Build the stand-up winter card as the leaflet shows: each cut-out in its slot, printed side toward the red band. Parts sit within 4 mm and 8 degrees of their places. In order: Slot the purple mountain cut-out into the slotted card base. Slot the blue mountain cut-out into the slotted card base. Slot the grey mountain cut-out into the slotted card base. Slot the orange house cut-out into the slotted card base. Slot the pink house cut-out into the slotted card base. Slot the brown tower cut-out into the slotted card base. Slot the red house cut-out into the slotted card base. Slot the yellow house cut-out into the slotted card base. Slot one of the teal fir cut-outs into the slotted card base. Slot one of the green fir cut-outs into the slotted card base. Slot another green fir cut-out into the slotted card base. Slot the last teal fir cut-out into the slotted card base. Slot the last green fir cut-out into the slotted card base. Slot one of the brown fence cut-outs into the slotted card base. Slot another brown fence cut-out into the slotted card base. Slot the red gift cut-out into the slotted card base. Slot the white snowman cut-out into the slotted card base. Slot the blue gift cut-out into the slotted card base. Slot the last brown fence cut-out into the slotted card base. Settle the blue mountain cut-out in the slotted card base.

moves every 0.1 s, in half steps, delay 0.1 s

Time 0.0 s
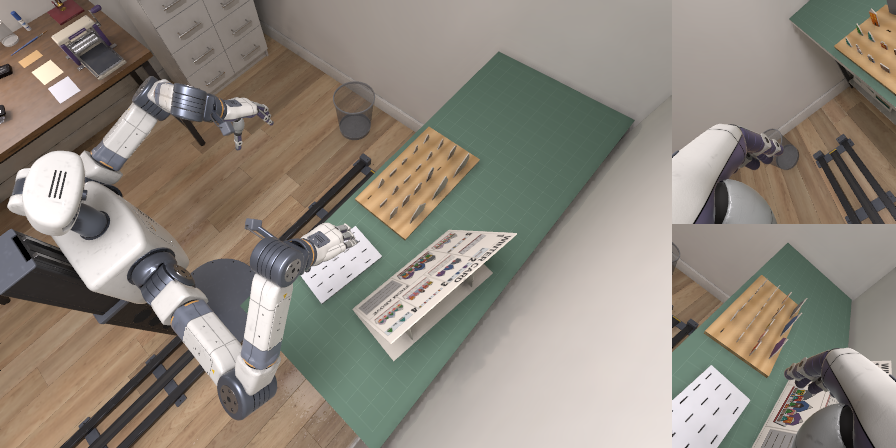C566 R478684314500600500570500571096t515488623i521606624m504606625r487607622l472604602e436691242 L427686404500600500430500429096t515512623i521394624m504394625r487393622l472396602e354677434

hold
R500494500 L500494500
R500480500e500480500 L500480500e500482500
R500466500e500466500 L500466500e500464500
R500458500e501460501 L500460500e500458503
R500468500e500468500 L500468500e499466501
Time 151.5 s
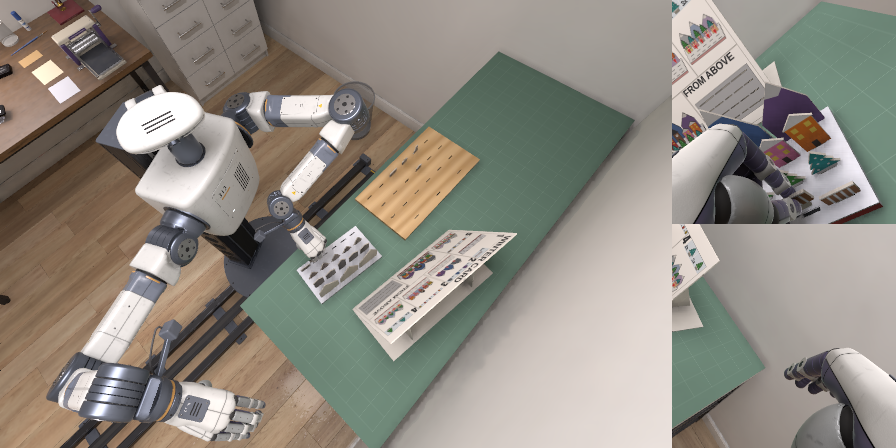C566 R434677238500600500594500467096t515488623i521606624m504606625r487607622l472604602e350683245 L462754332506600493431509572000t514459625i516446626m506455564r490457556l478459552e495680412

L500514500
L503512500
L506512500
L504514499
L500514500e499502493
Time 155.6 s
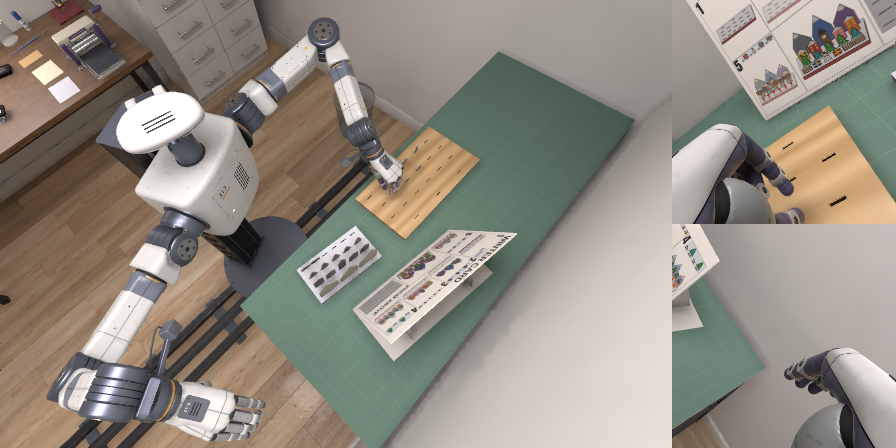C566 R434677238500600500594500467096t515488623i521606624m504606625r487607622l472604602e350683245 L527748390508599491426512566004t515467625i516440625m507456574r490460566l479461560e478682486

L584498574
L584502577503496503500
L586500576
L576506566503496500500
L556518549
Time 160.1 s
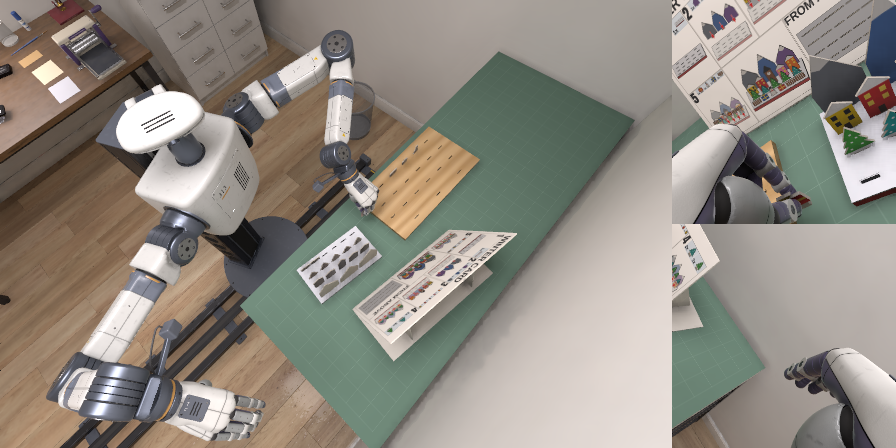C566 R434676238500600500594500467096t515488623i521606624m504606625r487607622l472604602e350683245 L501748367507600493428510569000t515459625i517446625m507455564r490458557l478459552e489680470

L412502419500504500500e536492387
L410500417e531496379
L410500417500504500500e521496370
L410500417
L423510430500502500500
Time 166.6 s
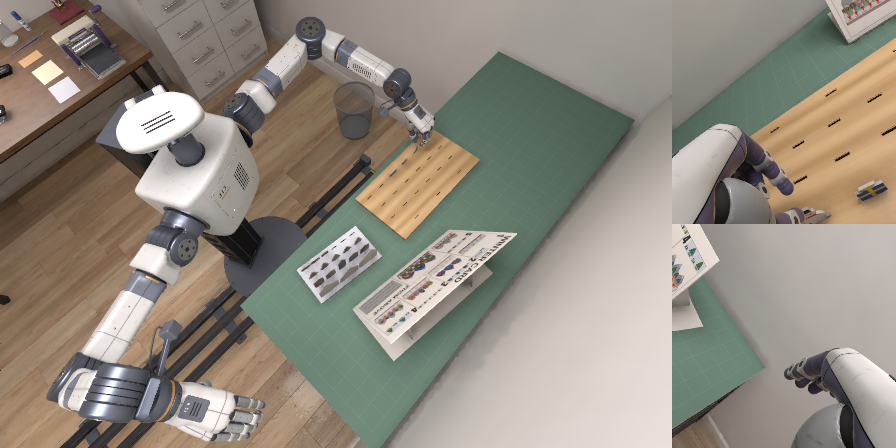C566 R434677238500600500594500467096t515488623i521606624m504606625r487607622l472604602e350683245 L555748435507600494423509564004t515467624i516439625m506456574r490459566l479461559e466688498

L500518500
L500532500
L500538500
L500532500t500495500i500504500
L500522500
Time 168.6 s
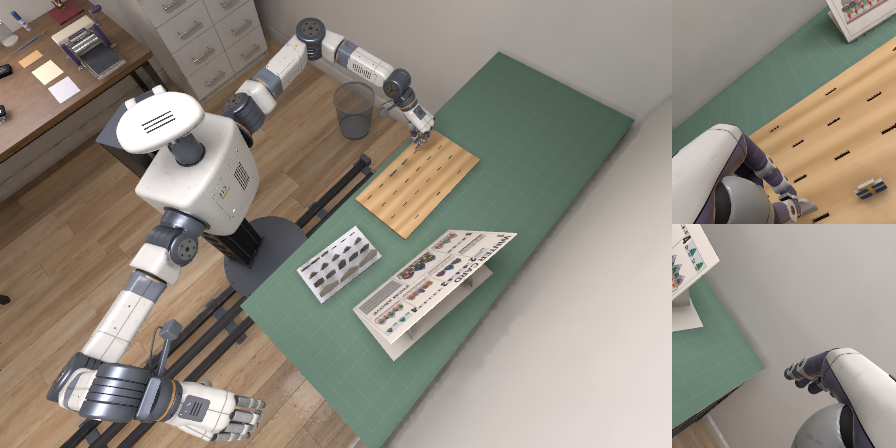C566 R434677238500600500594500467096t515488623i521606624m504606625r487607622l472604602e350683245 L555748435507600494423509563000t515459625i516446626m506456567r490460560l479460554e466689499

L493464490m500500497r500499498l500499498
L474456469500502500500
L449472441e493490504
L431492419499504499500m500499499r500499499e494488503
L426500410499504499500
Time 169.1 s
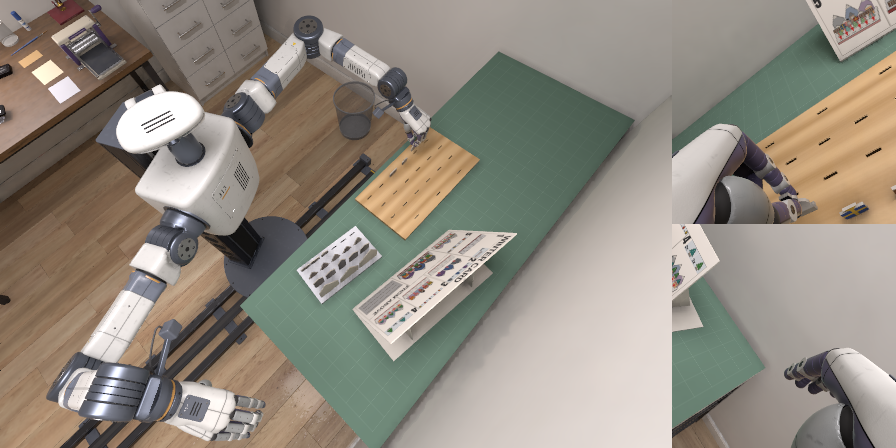C566 R434676238500600500594500467096t515488623i521606624m504606625r487607622l472604602e350683245 L548742427507600494424509564000t515459625i516446626m506456564r490459557l478459552e465688499

L423502410
L423502410500504500500
L424500412
L424500409497504500500e527482476
L423500410e531478471
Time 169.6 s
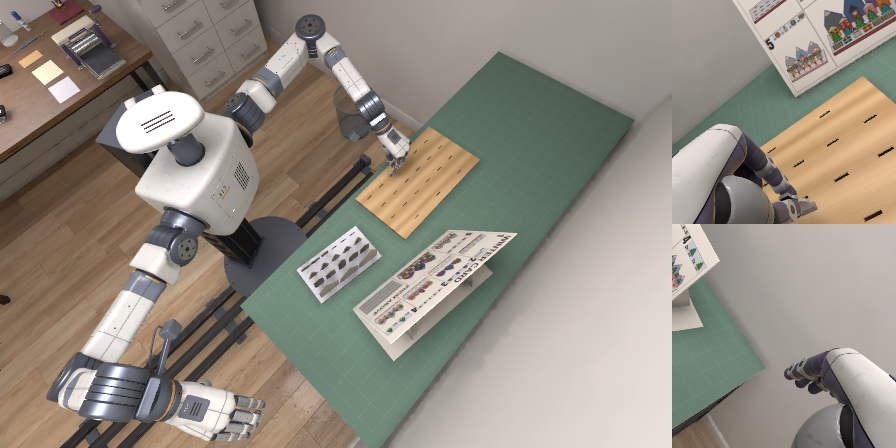C566 R434676238500600500594500467096t515488623i521606624m504606625r487607622l472604602e350683245 L529742405508599493426511566000t515459625i516446626m506455564r490458557l478459552e467686497

L424500412497504500500e536478463
L424500412499504501500
L424502409499504501500
L426500410
L424500412497504500500e553482423
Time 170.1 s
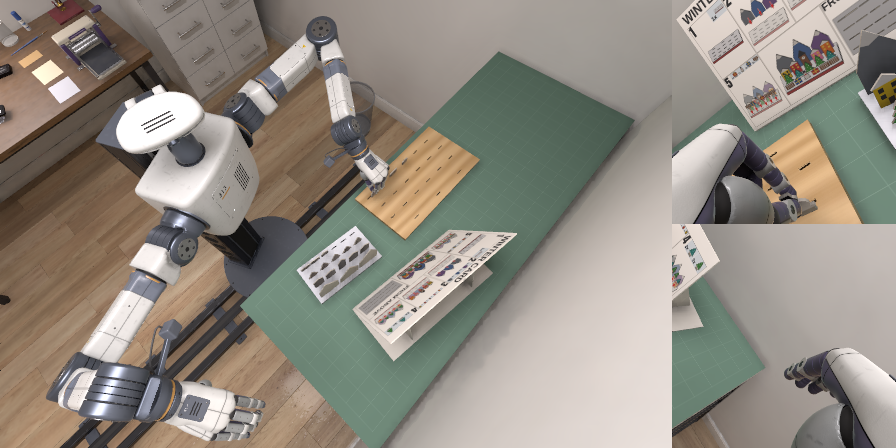C566 R434676238500600500594500467096t515488623i521606624m504606625r487607622l472604602e350683245 L511742383508599491428512568000t515459625i516446626m506455564r490458557l478459552e477681487

L424500412e553478415
L424500412499504499500
L424500412
L423500410499504501500
L426504410499504501500e538492378
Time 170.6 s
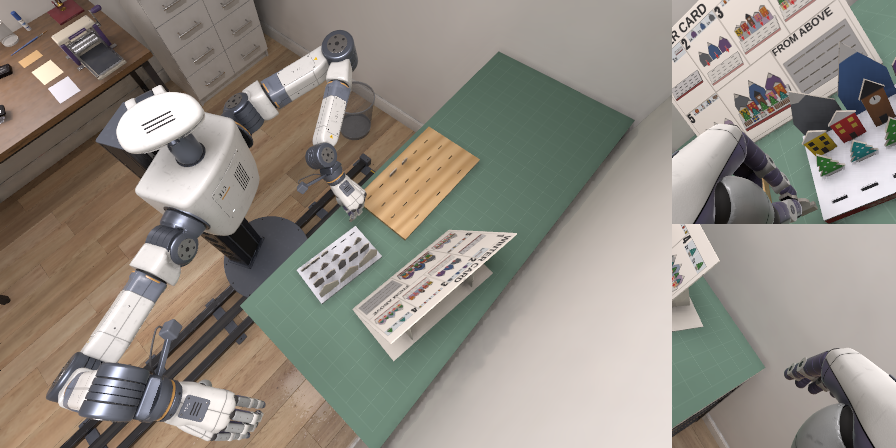C566 R434677238500600500594500467096t515488623i521606624m504606625r487607622l472604602e350683246 L492742361508599490430513570000t515459625i516446626m506455564r490458557l478459552e490677465

L427508412497504500500e528492371
L440522430
L461542457
L484546482
L496528496
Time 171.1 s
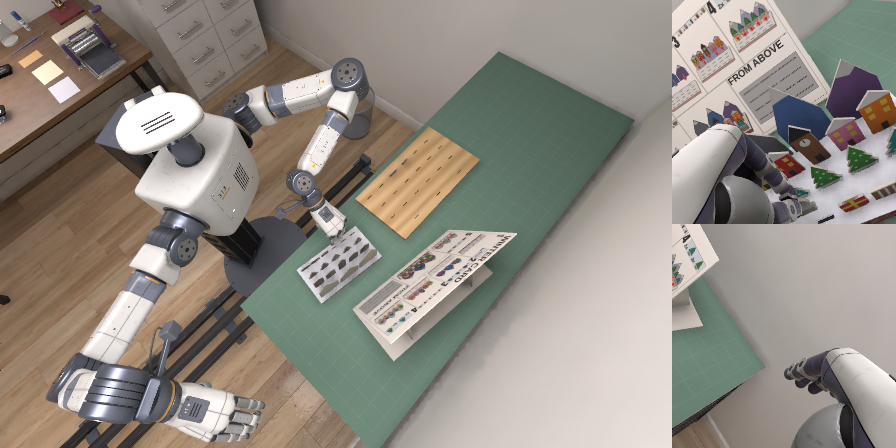C566 R434677238500600500594500467096t515488623i521606624m504606625r487607622l472604602e350683245 L478748344508599489431513571000t515459625i516446626m506455564r490458557l478459552e497678438

L500508500
hold
L500500500
L500502500
L500512500503500503500
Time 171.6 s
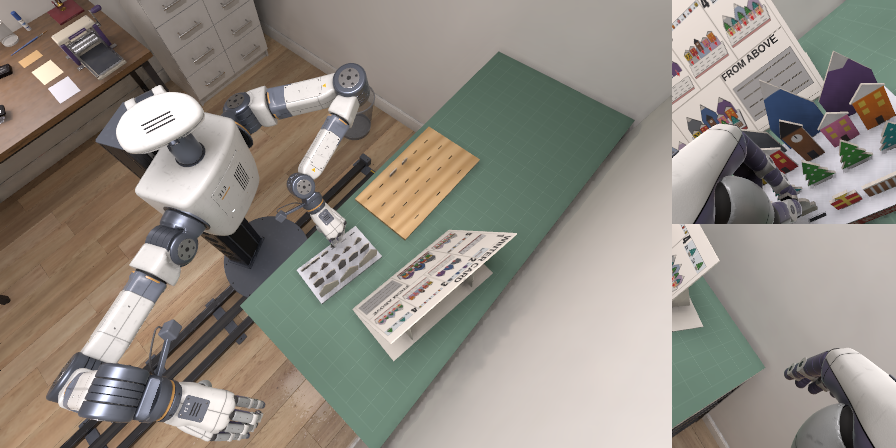C566 R434677238500600500594500467096t515488623i521606624m504606625r487607622l472604602e350683245 L477750344508599488431514571000t515459625i516446626m506455564r490458557l478459552e498681436

L500520500504500504500
L499520499504500504500
L500514500
L503512500
L506512500
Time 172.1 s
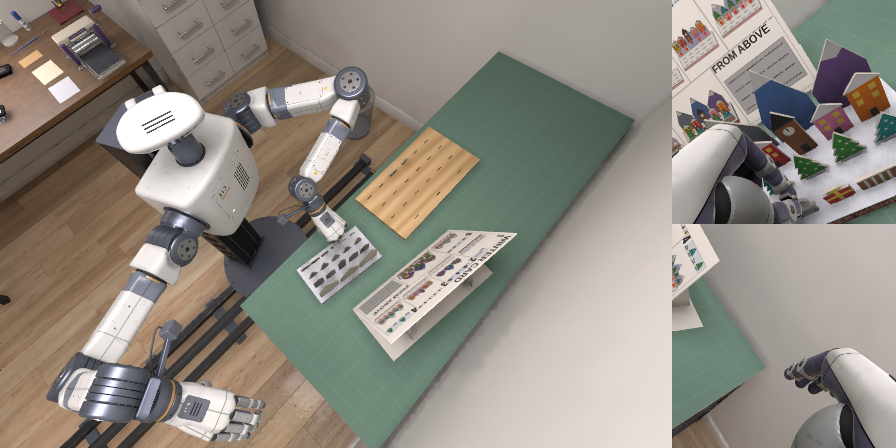C566 R434677238500600500594500467096t515488623i521606624m504606625r487607622l472604602e350683245 L477754344505599491431510572000t515459625i516446626m506455564r490458557l478459552e498683435

L503514500
L500514500
hold
hold
L500502500
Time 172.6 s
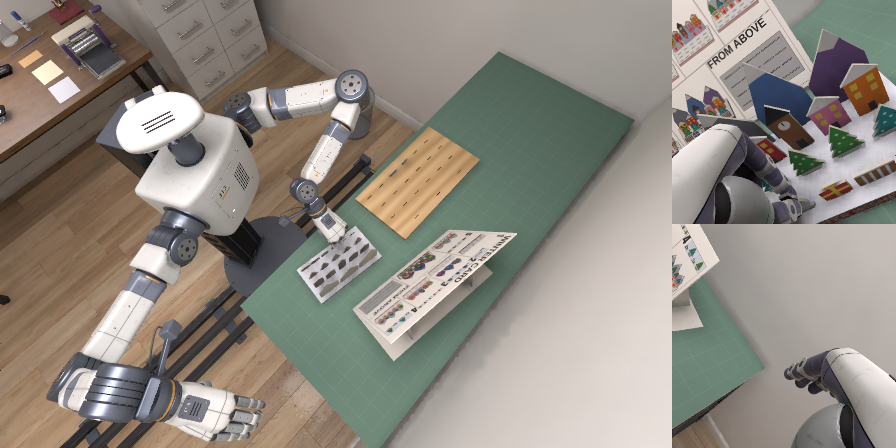C566 R434677238500600500594500467096t515488623i521606624m504606625r487607622l472604602e350683245 L478756344505599491431510572000t515459625i516446626m506455564r490458557l478459552e499685435

hold
hold
Lt501496499i501504499
L501504501t500501500i500501500e500494500
Lt500502500i500498500
Lt500504500i499496500
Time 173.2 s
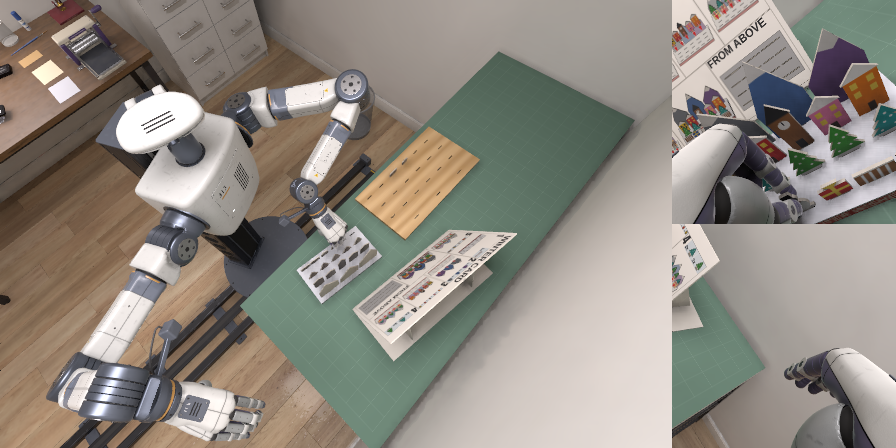C566 R434676238500600500594500467096t515488623i521606624m504606625r487607622l472604602e350683245 L478757344505599491431510572000t515461625i516445626m506455564r490458557l478459552e499685435

Lt500507499i499493499m500500502r500501502l500500502
Ll500501503
Lt500504500i500497500m500502505r500502506
Lt500501500m500501504l501502503
L500486500m500501507l501502503
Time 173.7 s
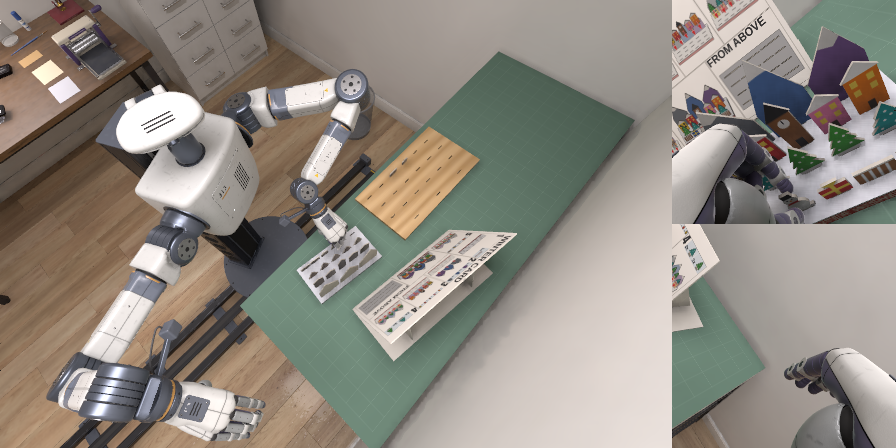C566 R434677238500600500594500467096t515488623i521606624m504606625r487607622l472604602e350683245 L478757344505599491431510572005t515468624i516439625m506456567r490460561l478460554e499685435

L500462500r500500502
L514450517501500499500m500500505r500500502l500500502
L539460546501498499500r500500502
L560478573r500500502l500500501e480480606
L570492586500496500500l500500501e473492619
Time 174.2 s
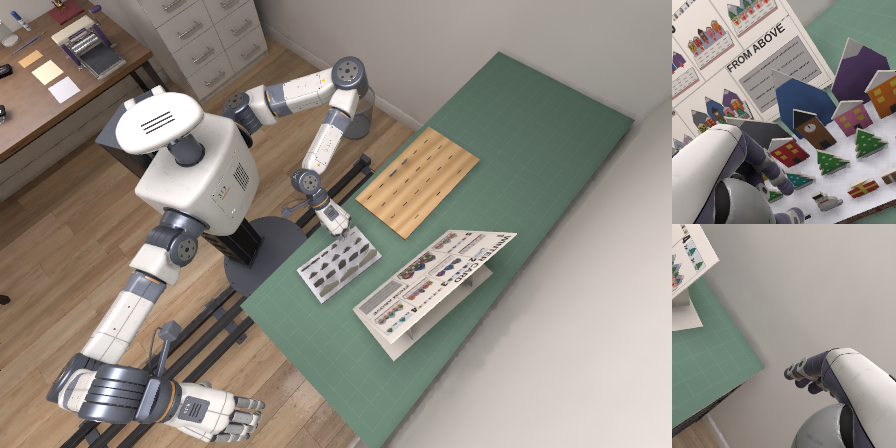C566 R434677238500600500594500467096t515488623i521606624m504606625r487607622l472604602e350683245 L482749349506599491431510571004t515467624i516439626m506456574r490460565l479461558e497680441

L572498587l500500501e464496616
L570500586501496501500
L570500586l500499501
L572500584500496500500
L572500587501496499500
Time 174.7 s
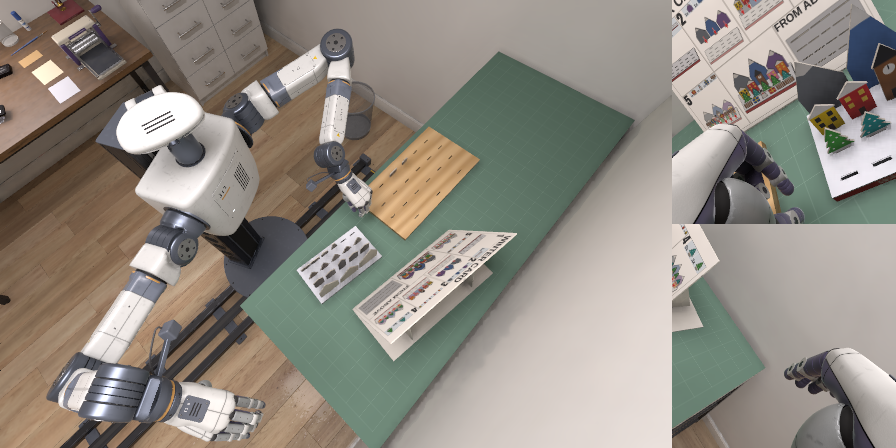C566 R434677238500600500594500467096t515488623i521606624m504606625r487607622l472604602e350683245 L500748371506600492429510569004t515467624i516439626m506456574r490460566l478461559e488679470

L572500587501496499500e447508580
L572500587501496499500e448508567
L572500584500496500500e451510558
L572500584e454510550
L573498586500496500500e455522549
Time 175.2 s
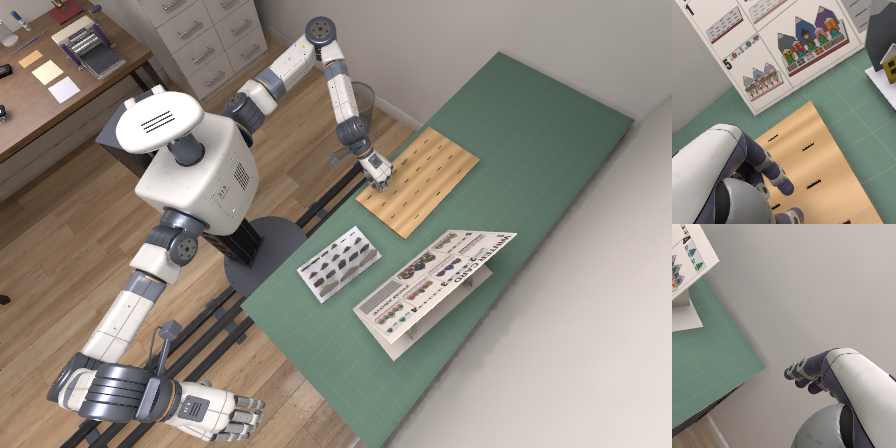C566 R434677238500600500594500467096t515488623i521606624m504606625r487607622l472604602e350683245 L518748392506599492426510567004t515467624i516439626m506456574r490460566l478461560e476682489

L572500587e461528540
L570500588503496500500
L572500587501496499500
L572498584501496499500
L563506576
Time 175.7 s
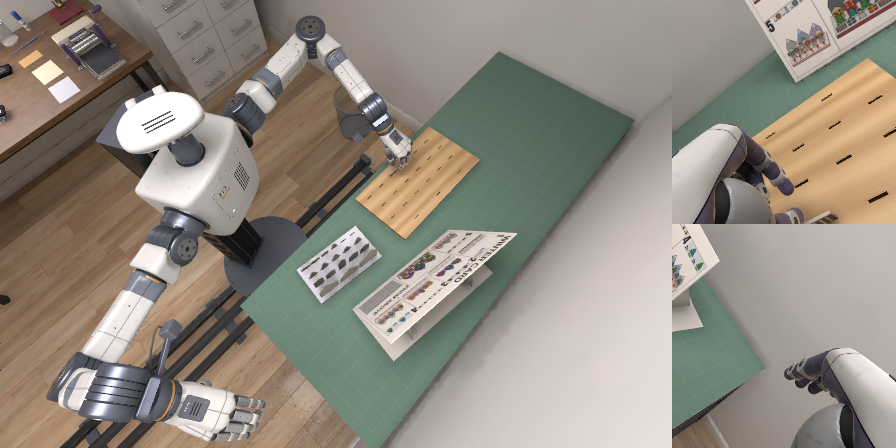C566 R434676238500600500594500467096t515488623i521606624m504606625r487607622l472604602e350683245 L535748414507600493424510565004t515467624i516439626m506456574r490460566l478461560e467687498

L546518556501498499500
L527522532
L511514514
hold
hold
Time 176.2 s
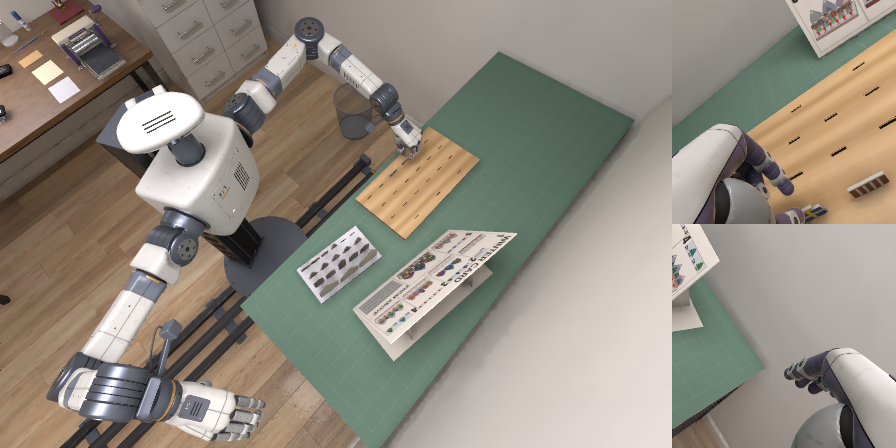C566 R434677238500600500594500467096t515488623i521606624m504606625r487607622l472604602e350683245 L544751424507600494424510564004t515467624i516439626m506456574r490460566l478461560e465689500

hold
hold
L500518500
L499534499
L499540499
L500528500t500496500i500505500
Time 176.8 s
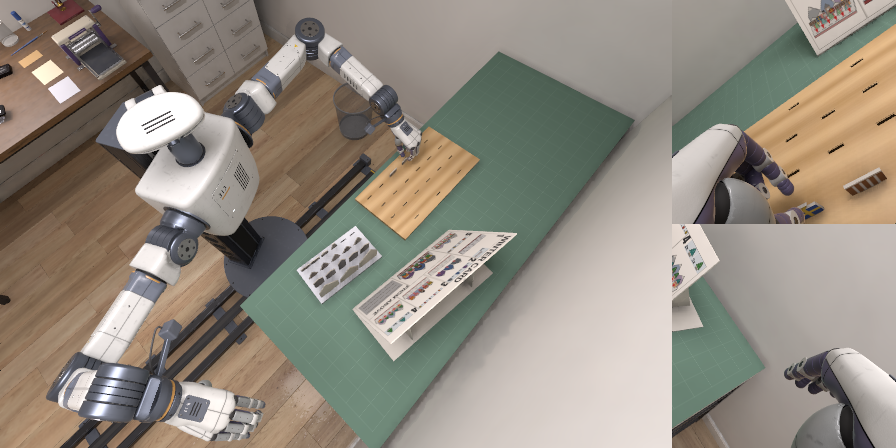C566 R434677238500600500594500467096t515488623i521606624m504606625r487607622l472604602e350683245 L544754424507600494424510564004t515467624i516439626m506456574r490460566l478461560e465690499

L500520500
L500514500t500496500i500506500
Lt500496500i501506500
Lt500496500i501506499
Lt500496500i501504499
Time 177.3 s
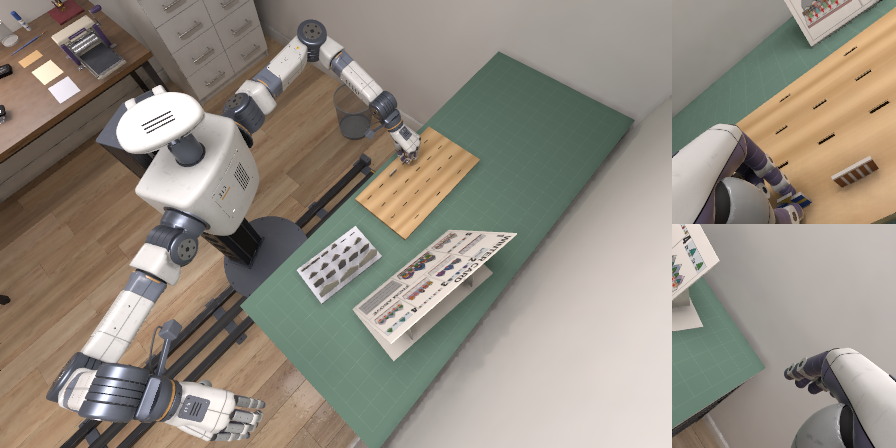C566 R434677238500600500594500467096t515488623i521606624m504606625r487607622l472604602e350683245 L544759424507600494424510564000t515463624i516445626m506456574r490460566l478461560e466691499

Lt500497499i500505499
L500492500t501493497i501508497m500500497r500500498l501500498
L500480500t501493497i502509497r500500497e497488500
L500462500t501492497i502509497m500500497l501500497
L500454500m500500497r500500497
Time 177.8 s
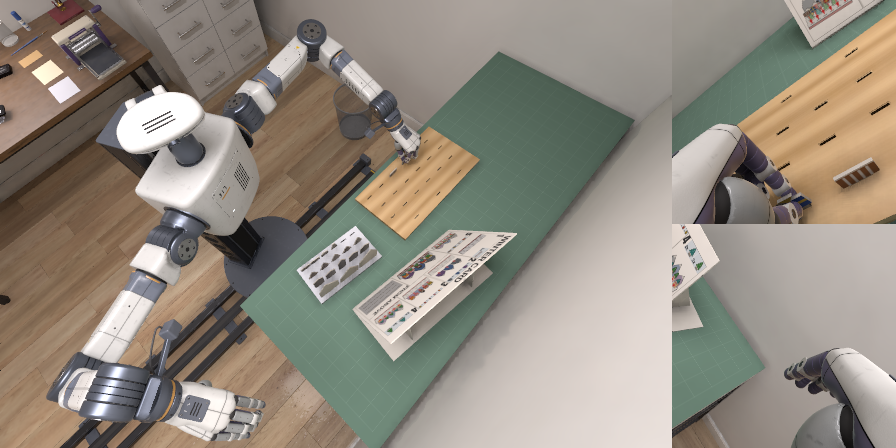C566 R434677238500600500594500467096t515488623i521606624m504606625r487607622l472604602e350683246 L544758424507600494424510564000t515462624i517448625m506456572r490460564l479461558e466690499

L500466500m500500497r500500497l500500498
L500484500m500500497l500500498
Lm500500497r500500497l500500498
hold
Lm500500497r500499497l500499498
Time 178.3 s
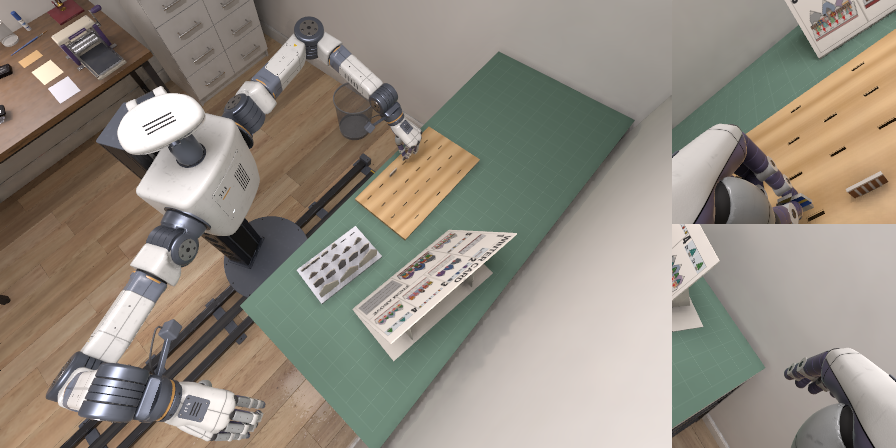C566 R434677238500600500594500467096t515488623i521606624m504606625r487607622l472604602e350683246 L544751424508600494424510564000t515461624i517448626m506456567r491460560l479461555e465689500

L497488497
L493466490
L477458469m500499498r499499499l500499499
L454472441500502500500
L436492417
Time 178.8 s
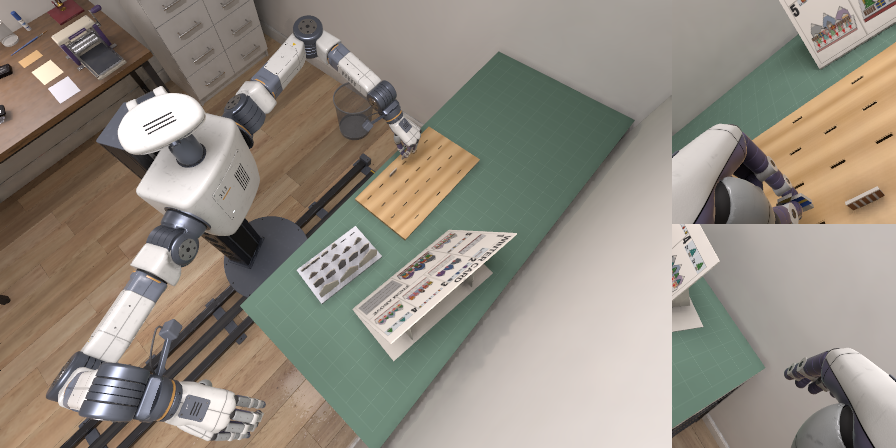C566 R434676238500600500594500467096t515488623i521606624m504606625r487607622l472604602e350683246 L541745420508600494424510564000t515461624i517448626m506456564r490459557l478459552e464688500

L431500410500504500500r500498499l500500499
L430500409e531482474
L428500410497504500500e535480467
L428500407e541480461
L428502410e546484450
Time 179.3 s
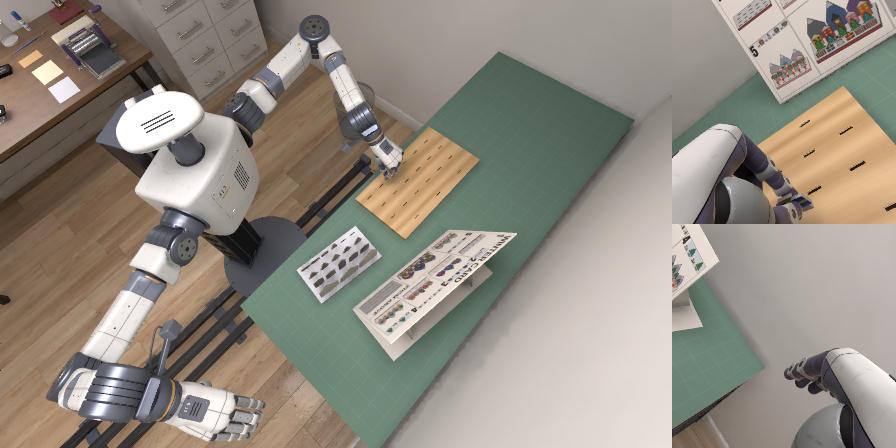C566 R434676238500600500594500467096t515488623i521606624m504606625r487607622l472604602e350683245 L523745398508599493426511566000t515461624i517448626m506455563r490457556l478459551e470685494

L430500409500504500500e552484439
L430500409499504499500e553484434
L430500409t502492497e554486425
L428500410497502500500e553484415
L428500410500504500500
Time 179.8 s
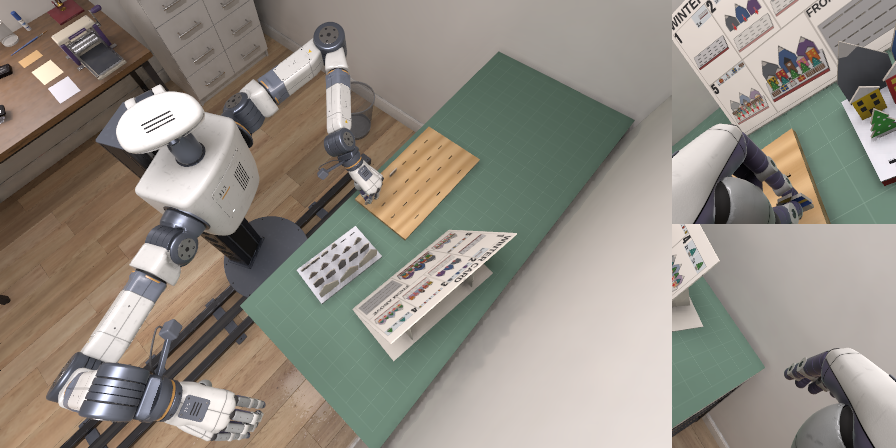C566 R434677238500600500594500467096t515488623i521606624m504606625r487607622l472604602e350683245 L506745375508599492427512567000t516461624i517448626m506455563r490457556l478459551e483681480

L430500409500504500500
L431502410
L430508412497504500500e537498382
L444522428
L466544455
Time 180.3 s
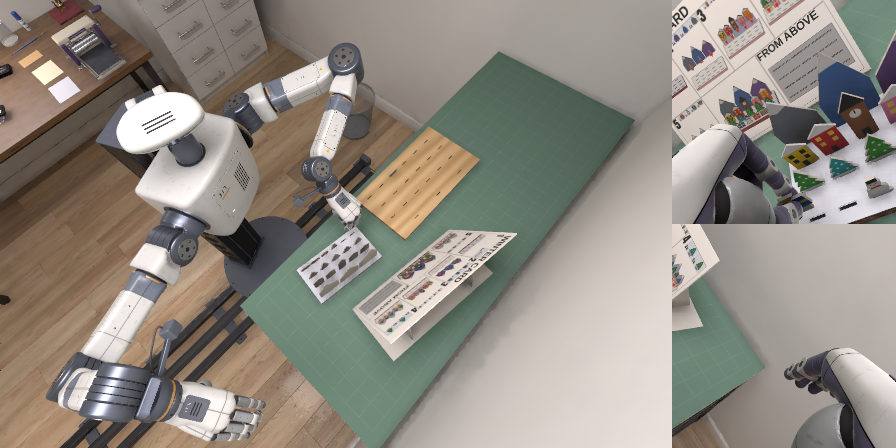C566 R434677238500600500594500467096t515488623i521606624m504606625r487607622l472604602e350683246 L489746353508599491429512570000t516462624i517448626m506455563r490457556l478459551e495679454

L486546483500500500500
L496528496
hold
L500500500
hold
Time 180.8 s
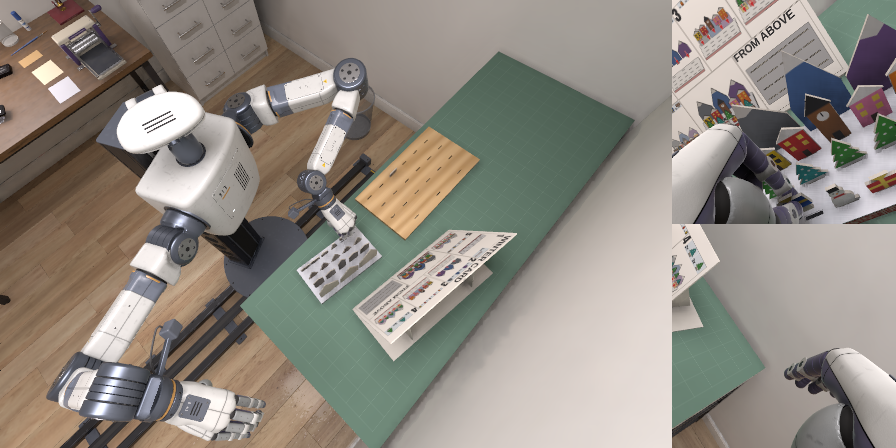C566 R434676238500600500594500467096t515488623i521606624m504606625r487607622l472604602e350683246 L486753349508599491429513570000t516462624i517448626m506455563r490457556l478459551e498683444

L500502500
L499512501500502497500
L496520501
L496522501
L500514500
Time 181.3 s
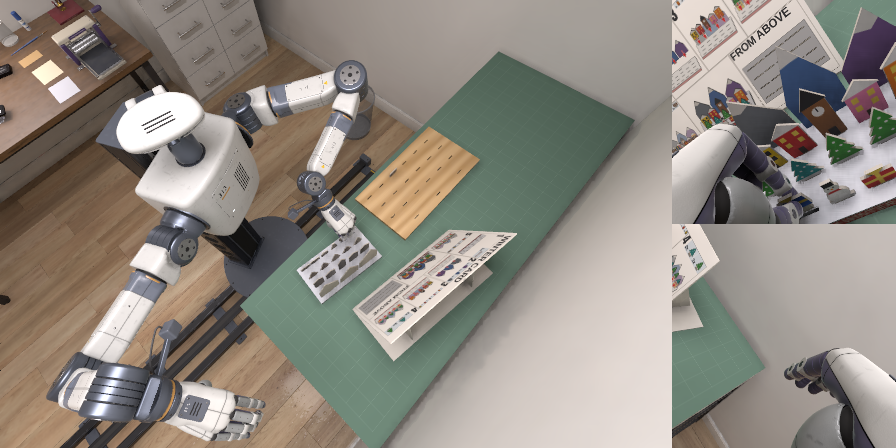C566 R434677238500600500594500467096t515488623i521606624m504606625r487607622l472604602e350683245 L485755350510599491430513570000t516462624i517448626m506455563r490457556l478459551e498685444

L506512500
L506512500
L504514501
L500514500
hold
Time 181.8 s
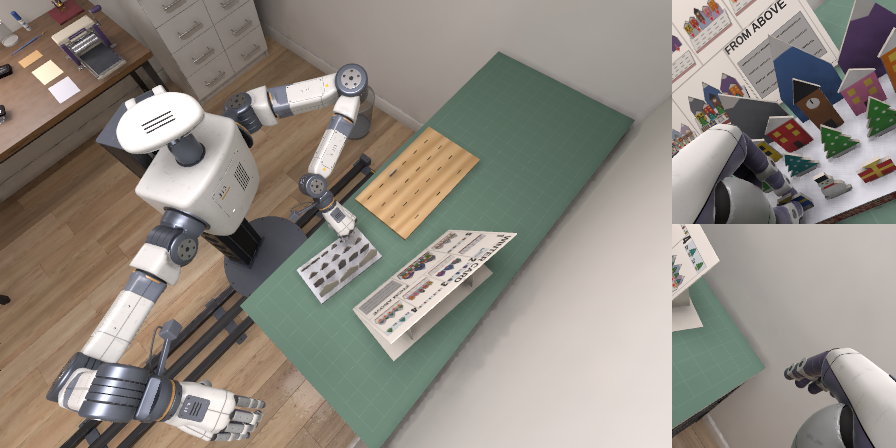C566 R434677238500600500594500467096t515488623i521606624m504606625r487607622l472604602e350683245 L486759350510599491430513570000t516462624i517448626m506455563r490457556l478459551e498688444

L497504500
Le500494497
hold
hold
hold
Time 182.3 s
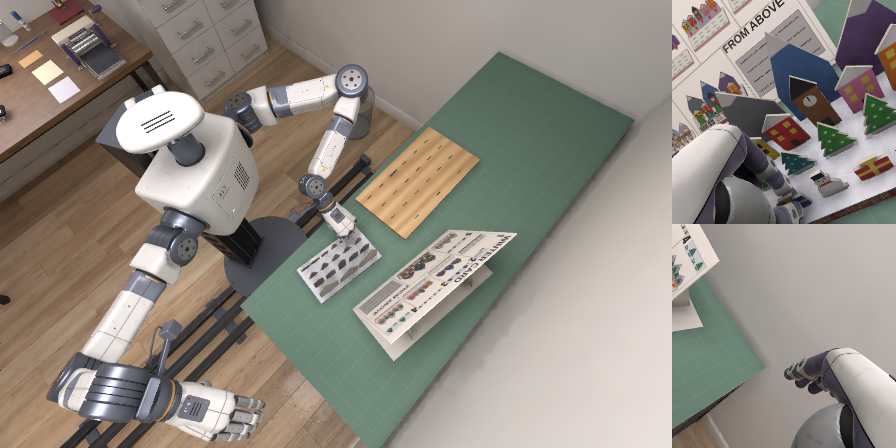C566 R434677238500600500594500467096t515488623i521606624m504606625r487607622l472604602e350683245 L486759350510599491430514570000t516462624i517448626m506455563r490457556l478459551e498688443

L500502500t501496499i500504499
Lt500501500i500501500
L500502500t500502500i500498500
Lt500504500i500496500
Lt500505500i499491499m500501503r500501502l500500502
Lt500506500i498489499m500501506r500502504l500501504
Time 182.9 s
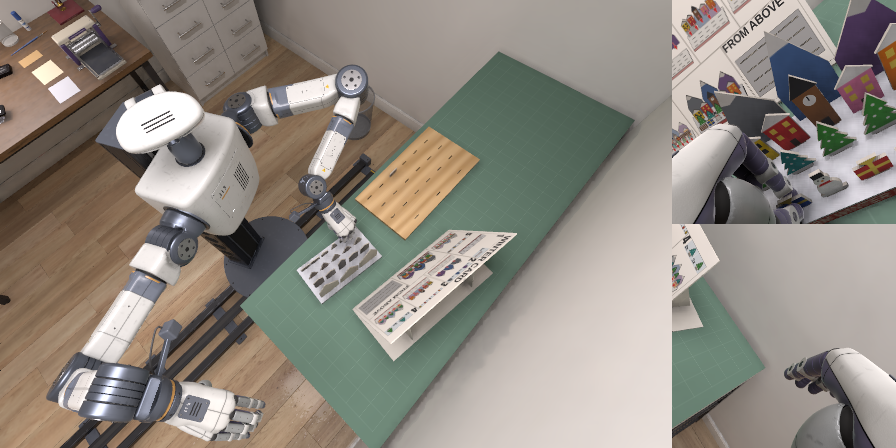C566 R434677238500600500594500467096t515488623i521606624m504606625r487607622l472604602e350683245 L486760350510599491430513570000t516464624i517448626m506455563r490457556l478459551e498688443

Lt500503500i499492498m500502507r500501503l500501503
Lt500499500i499497500m500500505r500503504l501501505
L500486500m500500505r500502504l501501504
L500462500m500500502l501501504
L513448515m500500502r500500502l500500502
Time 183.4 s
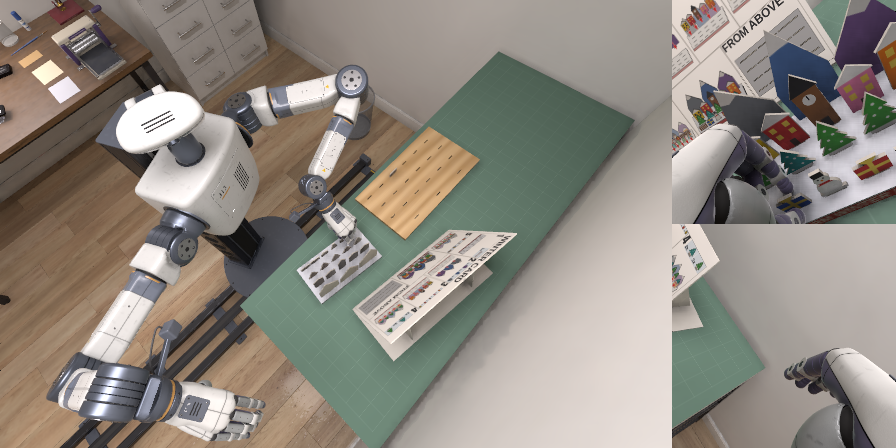C566 R434677238500600500594500467096t515488623i521606624m504606625r487607622l472604602e350683245 L486759350510599491430513570004t515467624i516439625m507457571r490460562l478460557e498688443

L532450542m500500501r500500502l500500501e481460568
L550466569501498501500e471470595
L560484581501496501500m500500501e464486602
L566496587501496501500r500499501e459500608
L566500587501496501500e453502605
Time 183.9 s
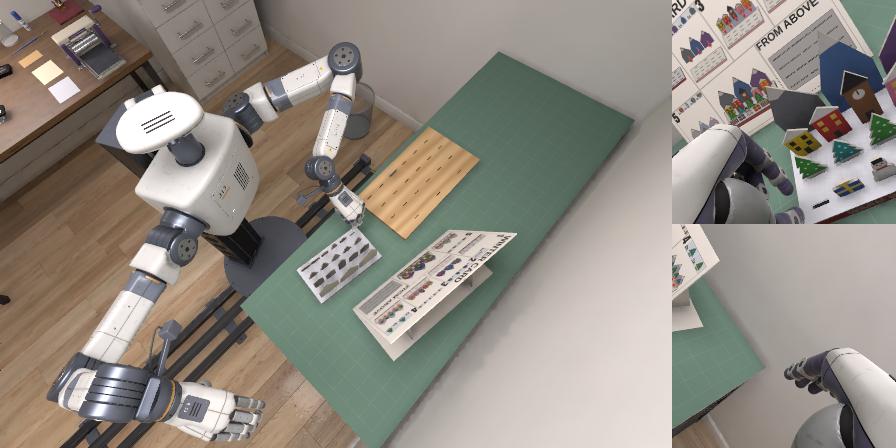C566 R434677238500600500594500467096t515488623i521606624m504606625r487607622l472604602e350683245 L494750361509599491429513570003t516467624i516439625m507457574r490461565l478461559e493681460

L566500587501496501500e449506601
L564500588501496501500e446508590
L566500590501496501500e444508583
L567500588501496501500e446510573
L566500587501496501500e448512561
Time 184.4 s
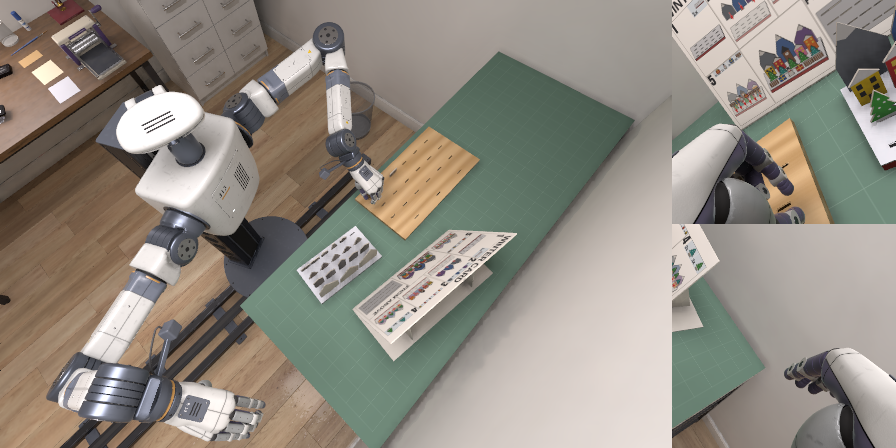C566 R434676238500600500594500467096t515488623i521606624m504606625r487607622l472604602e350683245 L510749383508599492427511567003t516467624i516439625m507457574r490460566l478461559e480682483

L566500587501496501500e451512553
L566500587501494501500e455518546
L566500590e458524540
L556506577500496500500
L540518556
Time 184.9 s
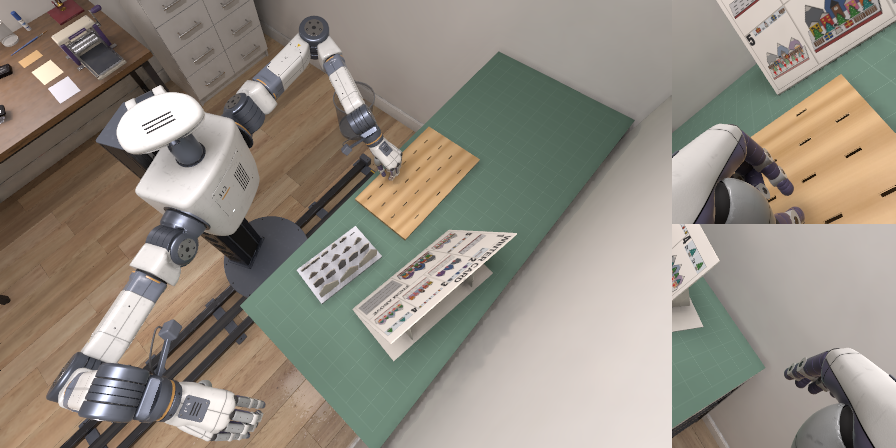C566 R434677238500600500594500467096t515488623i521606624m504606625r487607622l472604602e350683246 L527750404507600493424510565003t516467624i516439625m507457574r490460566l478461559e469686496

L521522529
L510512513501500501500
hold
hold
hold
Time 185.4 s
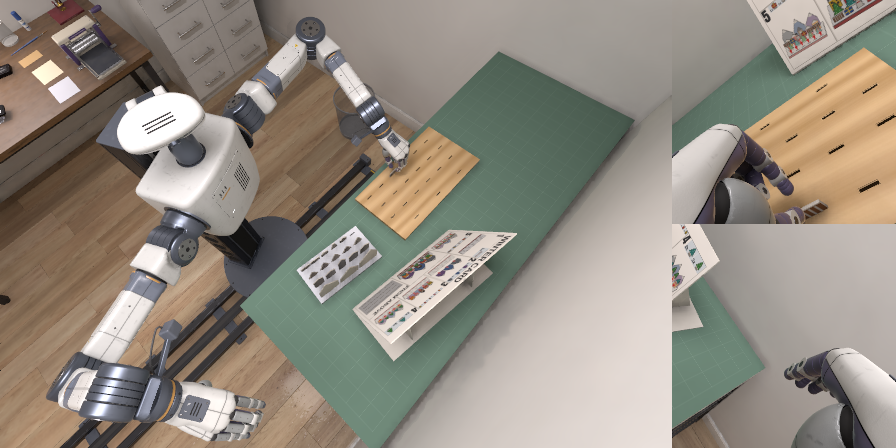C566 R434677238500600500594500467096t515488623i521606624m504606625r487607622l472604602e350683246 L532753412507600493424509564003t516467624i516439625m507457574r490460566l478461559e466689499

L501518499
L501534499
L500534500
L500520500t499496500i500505500
L500512500
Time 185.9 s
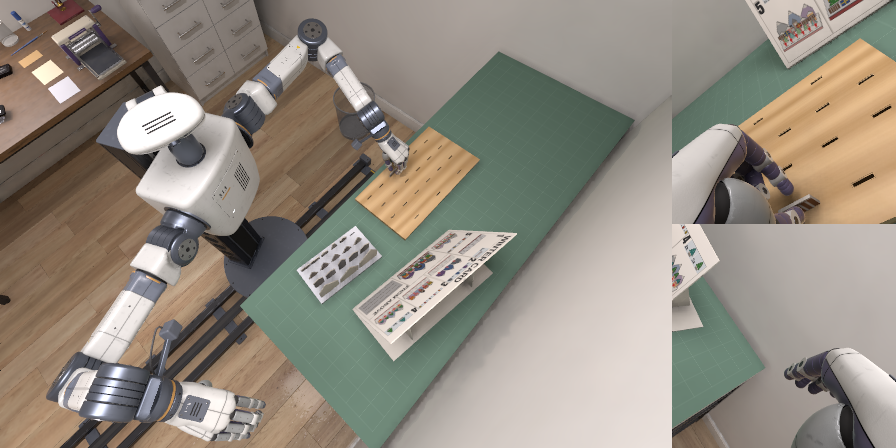C566 R434677238500600500594500467096t515488623i521606624m504606625r487607622l472604602e350683246 L532758412507600494424509564003t516467624i516439625m507457574r490460566l478461559e467690498

L500510500i501505500
L500506500t500496500i501506500
hold
Lt500496500i500505499
Lt501498499i501504498
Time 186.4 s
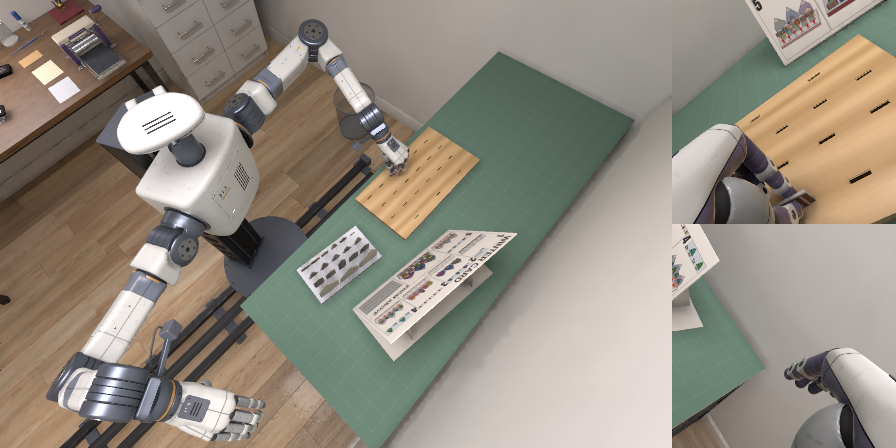C566 R434677238500600500594500467096t515488623i521606624m504606625r487607622l472604602e350683246 L532759412507600494424509564000t515462624i516446626m507457574r490460566l478461559e467690498

L500492500t501493498i501508497m500500497r500500497l501500498
L500482500t501493497
L499464499t501492497i501508497m500500497r500500497l501500497
L499454499m500500497r500500497
L500464500t501493498m500500497r500500497l500500498
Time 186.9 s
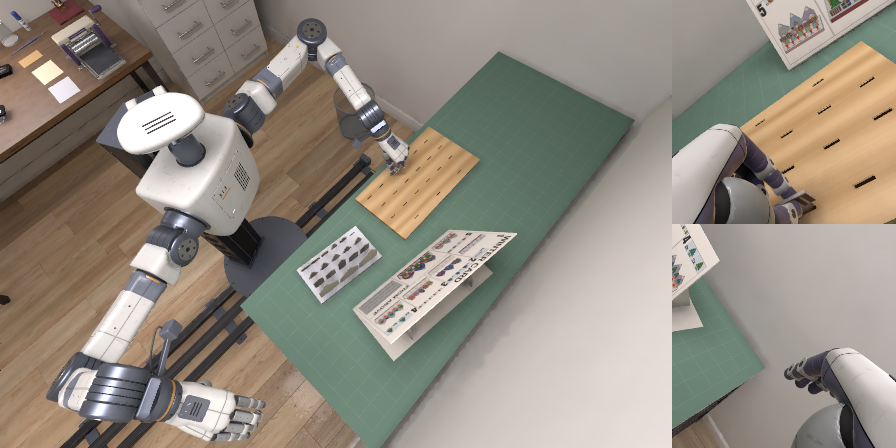C566 R434677238500600500594500467096t515488623i521606624m504606625r487607622l472604602e350683246 L532754412507600493424510564000t515461624i517448625m507457571r490460563l479461557e467690498

Lm500500497r500500497l500500498
L501498501m500500497r500500497l500500498
hold
Li501507498m500500497r500499498l500499498
L494494492
L484482476
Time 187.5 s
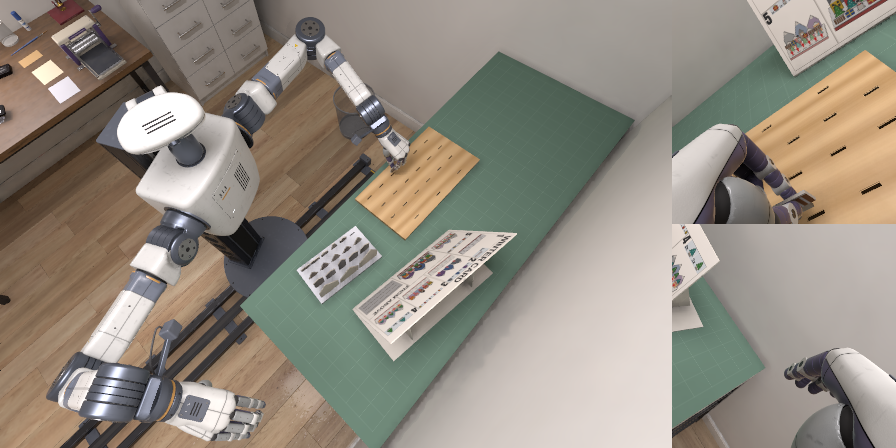C566 R434677238500600500594500467096t515488623i521606624m504606625r487607622l472604602e350683246 L532751412507600494424509564000t515461624i516448625m507457566r491460559l479460554e466689499

L467480451500502500500m500499499r499499499l500499499
L448488424500506500500e529480476
L435498406500508500500e545478457
L433500397499508499500m500499499r500498499e552478447
L431500399499508499500
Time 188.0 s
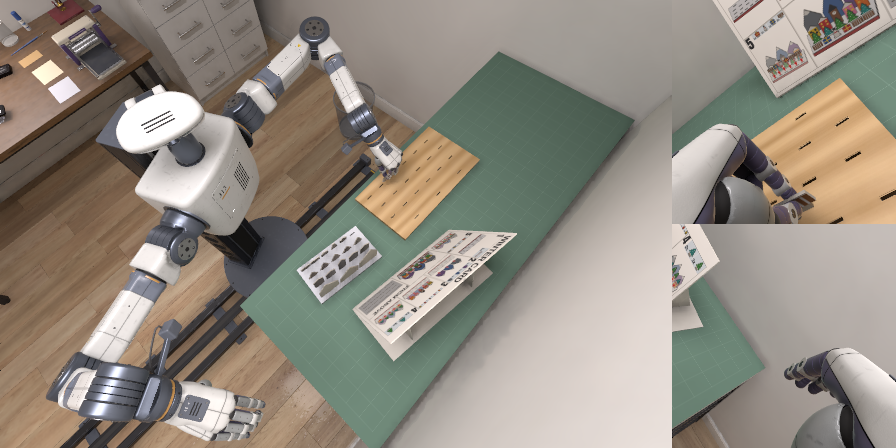C566 R434676238500600500594500467096t515488623i521606624m504606625r487607622l472604602e350683245 L523748399507600493426510566000t515461624i516448626m507456564r490459557l478459552e471686494

L431498399499508499500
L431500402500506500500
L431502399500506500500e561488409
L431500396500508500500e558486400
L433500397500508500500e553486392
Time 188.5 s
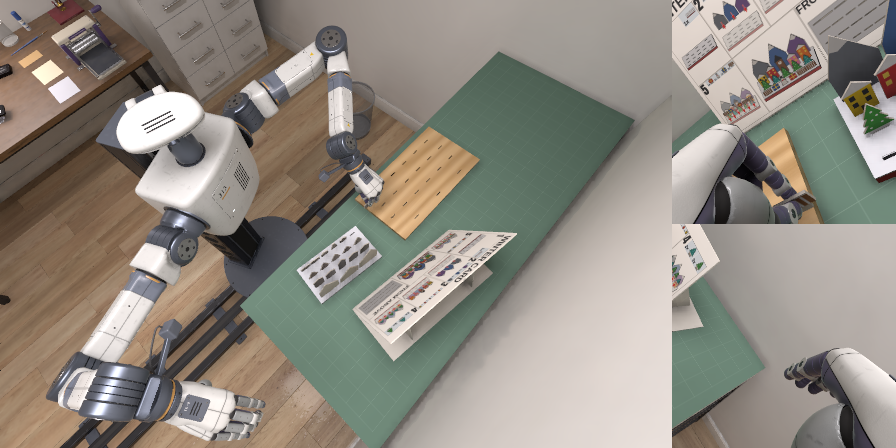C566 R434676238500600500594500467096t515488623i521606624m504606625r487607622l472604602e350683246 L506748374507599493430510570000t515461624i516448626m507455563r490457556l478459552e486683476

L441510414499506501500e542500403
L458526440497504500500e529514428
L477530469e517520460
L491518489e507514482
hold
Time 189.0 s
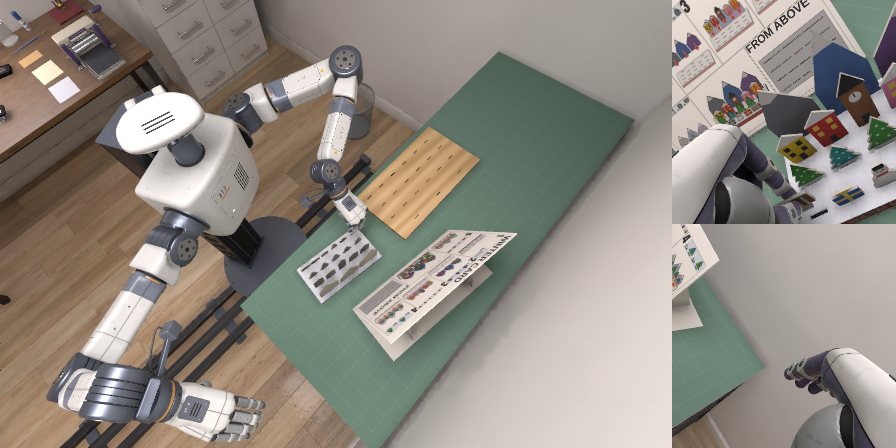C566 R434677238500600500594500467096t515488623i521606624m504606625r487607622l472604602e350683246 L494752355507599492433511573000t515461624i516448626m507455563r490457556l478459552e495683456

hold
hold
L499512501
L497522503
L497524503
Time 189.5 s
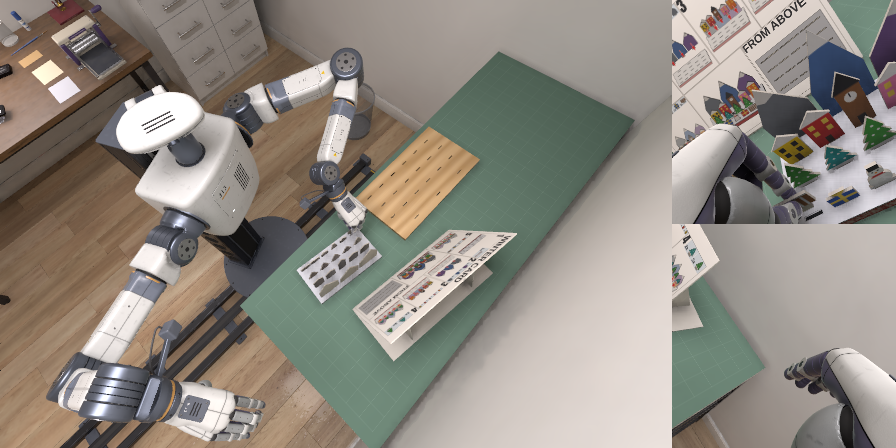C566 R434677238500600500594500467096t515488623i521606624m504606625r487607622l472604602e350683245 L493753355507599491433511573000t515461624i516448626m507455563r490457556l478459552e495684455

L500514500
L504510499
L507512499
L503514500
L499514501
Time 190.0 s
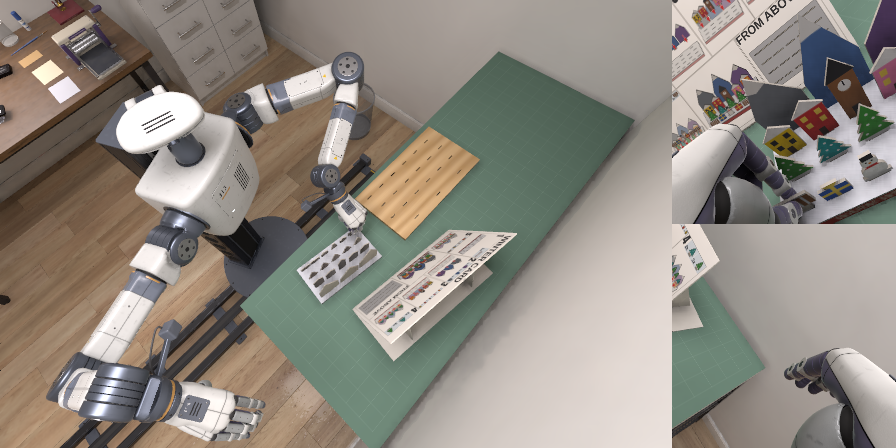C566 R434677238500600500594500467096t515488623i521606624m504606625r487607622l472604602e350683245 L494757355507599491433511573000t515461624i516448626m507455563r490457556l478459552e496687455

L497510500
hold
hold
hold
L500502503496500496500
